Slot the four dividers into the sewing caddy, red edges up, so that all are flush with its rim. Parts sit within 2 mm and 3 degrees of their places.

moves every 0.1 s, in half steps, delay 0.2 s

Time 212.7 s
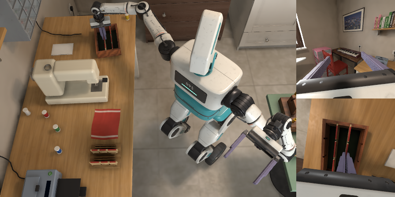C559 R411863591500600500401500484004e484787571 L577765329429507430430487570128e653830370

R500502500
R500512500
R500522500
R499522498
R499516498
R500510500
hold
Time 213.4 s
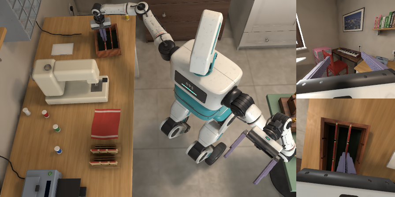C559 R411866591500600500401500484004e483787571 L577765329429507430430487570128e653830370

hold
R500502500500500500500
hold
hold
hold
R500500500
hold
hold
hold
R500500500500500500516
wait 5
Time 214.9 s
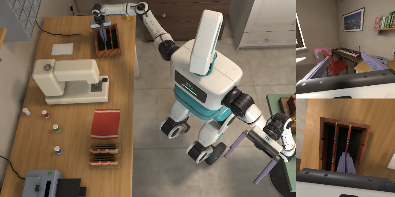C559 R411867591499600500401499484004e483788571 L577765329429507430430487570128e653830370

hold
hold
hold
R500482500
R500454500
R507432484500504500500
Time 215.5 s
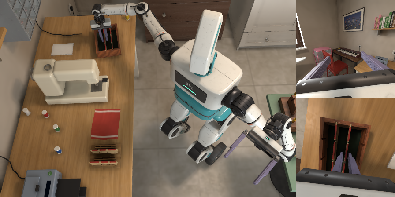C559 R411867591500600500401499484020e483788571 L577765329429507430430487570128e653830370

R517426458499508498500
R530442429497512499500
R540466402495518499500e551486516
R547484387493522500500e549494516
R548494379493524500500
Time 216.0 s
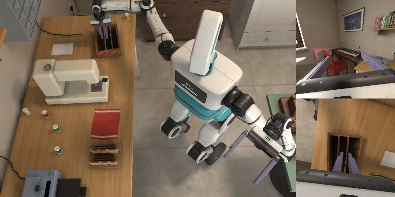C559 R416850579499600499400499491020e490782573 L577765329429507430430487570128e653830370

R548500379493526500500
R548502379492526498500
R549502378490528499500e518498503
R548502379491528501500e514502504
R548500379489528502500e502502499
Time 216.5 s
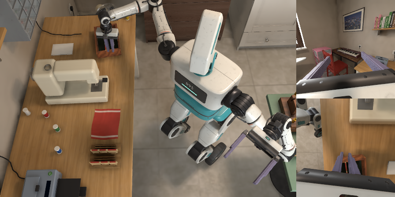C559 R429849548498600494401499514020e500779576 L577765329429507430430487570128e653830370

R547500378489530502500e495500499
R545502379491530501500e479500496
R542502378491530501500e463502492
R538502376489530502500e445510486
R533500374489530502500
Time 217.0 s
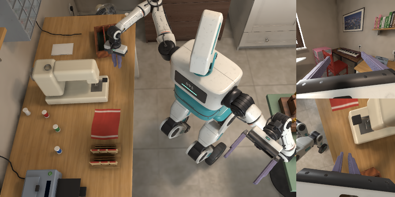C559 R441849516494599489409498541020e500778576 L577765329429507430430487570128e653830370

R525500372490530503500
R520502372490530503500
R513500372493530504500
R505500374493532504500
R498500374493532504500
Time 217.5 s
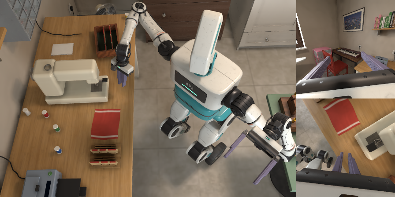C559 R449849482487598485424499565020e477784567 L577765329429507430430487570128e653830370

R493498372492532507500e395574353
R488498373494530506500
R482500374494530506500
R478502376494530506500e463524357
R475500378495528507500e476488368
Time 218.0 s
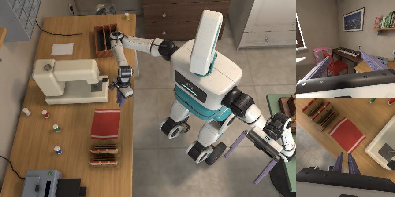C559 R447849447478597486446500584020e446803531 L577765329429507430430487570128e653830370

R471498378497526506500e487472375
R468498378495526507500e500478377
R469500379495526507500e509470381
R471500378497526506500e520472384
R469500379497526506500
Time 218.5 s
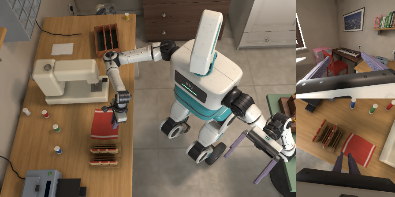C559 R439849414469595491470499595020e440802494 L577765329429507430430487570128e653830370

R470504381497524506500
R471508387497520506500
R474510397497518506500
R478518418497514506500
R482526437496510505500
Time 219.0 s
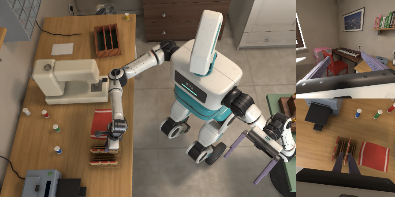C559 R432849383463593499493499600020e451797461 L577765329429507430430487570128e653830370

R486528460
R493526483
R495518496498500501500
hold
hold
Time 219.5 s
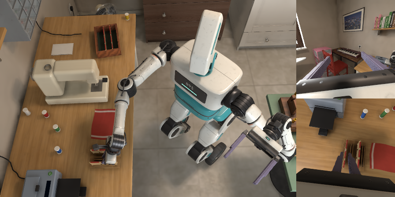C559 R429855371461592500499500600020e463797445 L577765329429507430430487570128e653830370

hold
R498504501
R496514500
R493528500
R493538500
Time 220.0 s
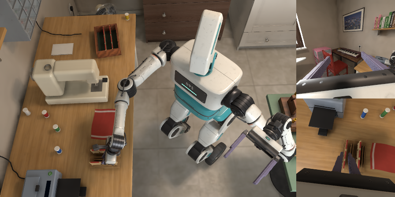C559 R429856371461592500500500600020e463798445 L577765329429507430430487570128e653830370

R495542499
R497538499
R498528501
R498514501
hold
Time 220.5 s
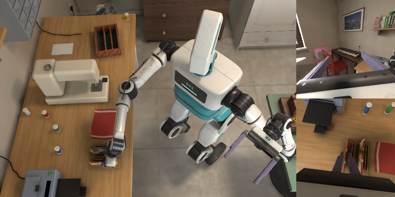C559 R427866371461592500500500600020e464802445 L577765329429507430430487570128e653830370

hold
R500500500500500500480
hold
hold
hold
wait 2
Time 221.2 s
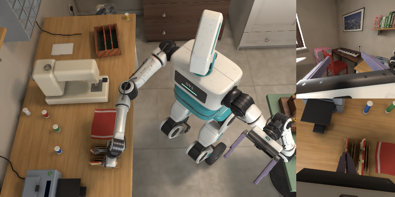C559 R427867371461592500500500600004e464803445 L577765329429507430430487570128e653830370

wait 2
R500468500
R500434500
R503408505
R507398517
R518406543499498498500
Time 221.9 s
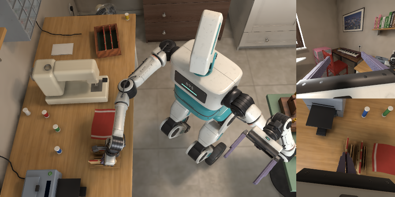C559 R427858371461592500500500600004e464800445 L577765329429507430430487570128e653830370

R528424572
R535450595501500495500e439480586
R543472609503500489500e443466596
R548490618504498486500e450456605
R551498619504498484500e461452608
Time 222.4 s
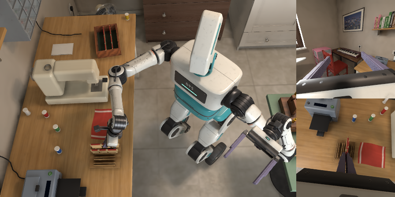C559 R434838388462592498498502600004e451791460 L577765329429507430430487570128e653830370

R552508620504498479500e470478603
R553504618503498477500e476496602
R553506618503498477500
R553504618504498479500
R551504619504498479500
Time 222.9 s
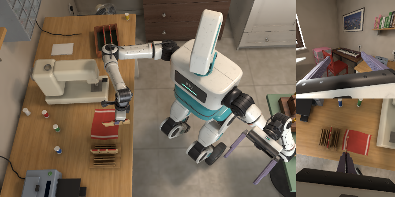C559 R447837420476597497495502600004e441783489 L577765329429507430430487570128e653830370

R547502621504498479500
R541502622503498482500
R534502621503498485500
R523502623503498489500
R515502625504498491500
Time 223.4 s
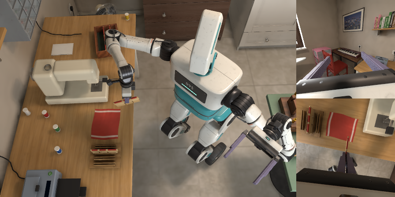C559 R459838452492600498493501600004e442787520 L577765329429507430430487570128e653830370

R504502625503496494500
R494502624502496499500
R483500626502498503500
R472500623501498506500
R461502620501498509500
